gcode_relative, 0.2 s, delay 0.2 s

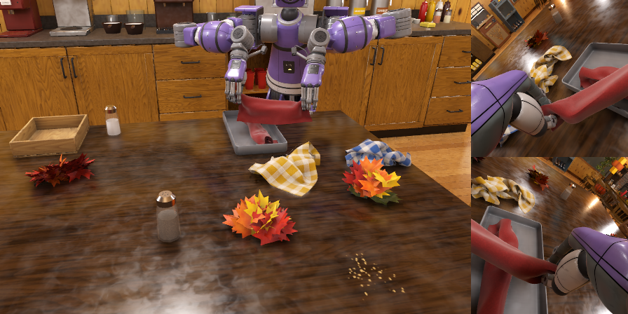R 550 -99 868, 0 0 -100, 100 0 0, 0, tips 16 43 122, 21 57 126, 4 55 125, -12 50 122. L 550 141 868, -1 1 -100, -100 -1 1, 0, tips 17 -46 121, 20 -61 126, 4 -57 124, -13 -54 122. Base. Camera 1765 250 1258, -86 -26 -44, -28 96 0

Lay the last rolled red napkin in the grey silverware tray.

M100 (base) 9.8 7.6 -4.4
